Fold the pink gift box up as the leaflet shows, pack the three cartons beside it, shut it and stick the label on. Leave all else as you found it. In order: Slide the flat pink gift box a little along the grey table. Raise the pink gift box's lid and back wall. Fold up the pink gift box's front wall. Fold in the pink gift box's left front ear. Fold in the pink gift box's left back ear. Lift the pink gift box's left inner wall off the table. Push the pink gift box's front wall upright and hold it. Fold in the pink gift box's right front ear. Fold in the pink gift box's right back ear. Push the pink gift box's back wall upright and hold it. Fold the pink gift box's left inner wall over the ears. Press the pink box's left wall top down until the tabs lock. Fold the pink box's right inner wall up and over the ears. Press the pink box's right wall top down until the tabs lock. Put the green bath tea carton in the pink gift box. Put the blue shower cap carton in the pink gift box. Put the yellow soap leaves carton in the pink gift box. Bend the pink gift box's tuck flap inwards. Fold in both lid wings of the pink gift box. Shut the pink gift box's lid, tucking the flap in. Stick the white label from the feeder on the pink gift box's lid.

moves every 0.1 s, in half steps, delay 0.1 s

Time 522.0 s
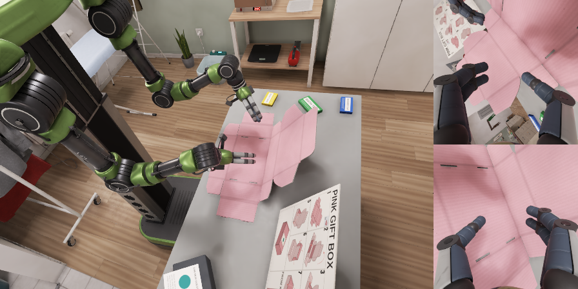C551 R494701390569566529569451447070t500456645i512542646m488542647e383676369 L510688427538552424504582558056t500536642i512463644m488463644e408676475

R529494504531544557500 L429516485486452522500t500501499i500499500m500499500
R527496509521548559500t500499500 L423518487485450524500t500500496i500500496m500500496
R522496514515552558500 L421518488487450525500t500497499i500502499m500502499
R519498519509556557500t500499500i500501500m500501500 L420518489489452526500t500492497i500506497m500506497
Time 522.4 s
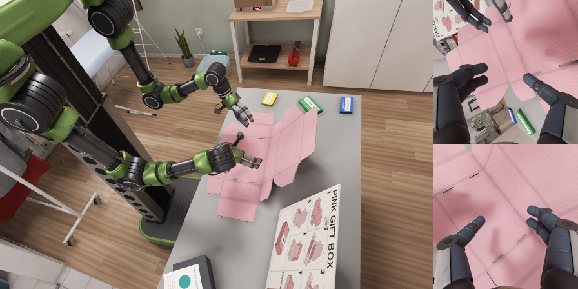C551 R499700390553580528562486423072t500455645i512544647m488544647e396674368 L499691425552552432478584549057t500537638i512463640m488463640e396677477

R516500522505558555500 L420518489489452526500t500499498i500500499m500500499
R515504524500560552500t500499500i500501500m500501500 L420520489491452525500t500497498i500502499m500502499
R512506524497562548500 L420522489493454526500t500502496i500499496m500499496
R510510528494566546500t500499500i500501500m500501500 L421526490498456526500t500499494i500502493m500502493
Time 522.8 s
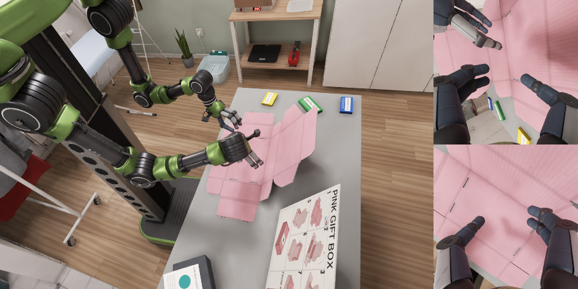C551 R502701393531593517534506406073t500454645i512545646m488545647e406670369 L485695423562557446454582534050t500533635i512466638m488466638e385677482

R507514529491568543500t500499500 L423530491501458528500i500502494m500502494
R507524529491566538500t500499500i500501500m500501500 L427538493509460530500t500501500i500499500m500499500
R506536528492562532500t500499500i500501500m500501500 L433548494519466533500t500495498i500503499m500503499
R504536522492548523500 L450546496522474527500t500499500i500502499m500502499
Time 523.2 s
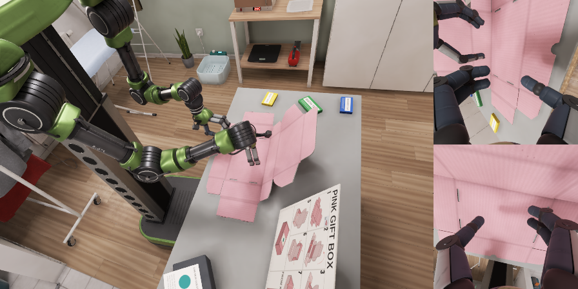C551 R503704397510599505494505400075t500454645i512545647m488545647e412667372 L473700422564567462435573519047t500533630i512468632m488468632e381676486

R501524512 L470530498t500496497i500502499m500502499
R498510504498512504500 L487512500507494508500t500501500i500500499m500500499
L496502500
Lt500502501
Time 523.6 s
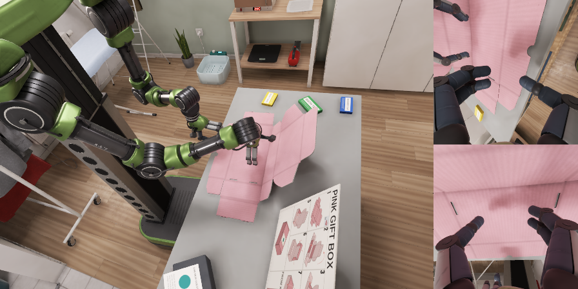C551 R504709400500600500473500404076t500453645i512546647m488546647e414666374 L466706422558578476424563518043t500530629i512470631m488470631e384677486

hold
hold
R500498500
L498500499
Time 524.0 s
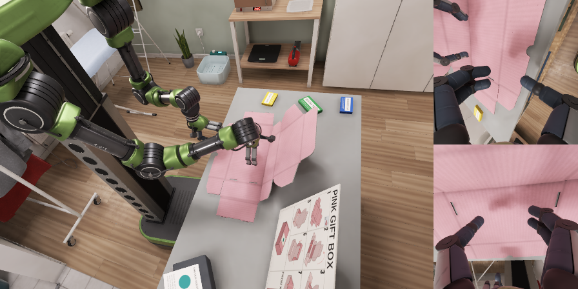C551 R503709400500600501472501404076t500453645i512546647m488546647e413666374 L466706422558578476424562518045t500531630i512469631m488469631e384677486

L499500497
hold
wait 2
R498520499 L503518499504498502500
R498540499 L505532498507498504500
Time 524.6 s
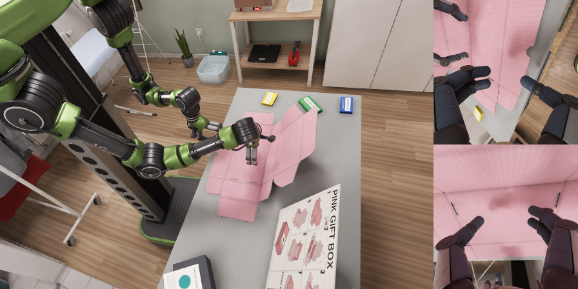C551 R504709400500600501473501404076t500453645i512546647m488546647e414666374 L466706421558578476424562518045t500531630i512469631m488469631e385677485

R498552499 L505532496507498504500
R498548499 L502518496505498503500
R498540499 L499506497504498502500
R496532500 L498502499
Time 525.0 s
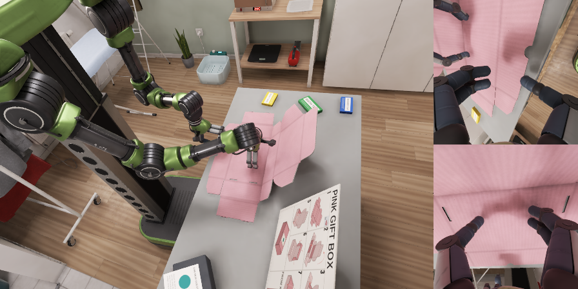C551 R504716400500600501472501404076t500453645i512546647m488546647e413667374 L467711421557580480422560519045t500531630i512469631m488469631e386677484

R496526500 L500512500505500503500
L505526498507500504500
L509532496508500506500
L509530496506500505500
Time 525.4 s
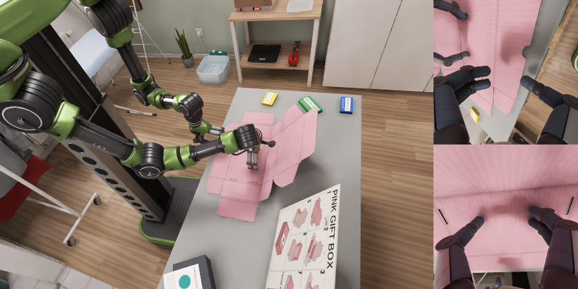C551 R504717400501600500472500404076t500453645i512547646m488547646e413666374 L467713421556581482421558520045t500531630i512469631m488469631e388677483

Ri500500501 L514518496
Rt500499500 L516508495
Rt500498501m500499502 L519502494
L519498494
